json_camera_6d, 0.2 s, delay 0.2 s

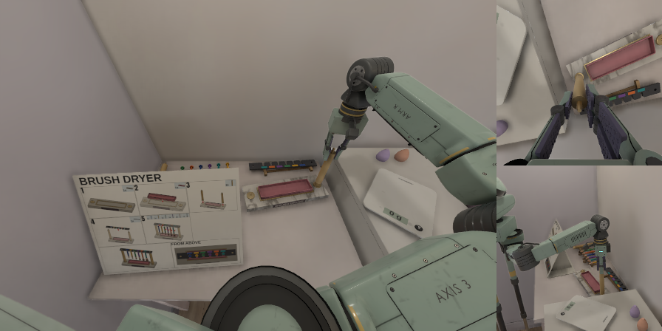R 284 -41 564, 0 71 71, -97 -17 17, 22. Base. Camera 564, 0 -71 -71
{"arm": {"position": [0.284, -0.041, 0.564], "rotation": [-0.244, 0.685, -0.686, -0.970, -0.172, 0.173], "gripper": 0.022}, "base": [0.000, 0.000, 0.000]}

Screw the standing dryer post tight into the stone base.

{"arm": {"position": [0.284, -0.041, 0.564], "rotation": [-0.877, 0.340, -0.339, -0.480, -0.620, 0.621], "gripper": 0.018}, "base": [0.000, 0.000, 0.000]}
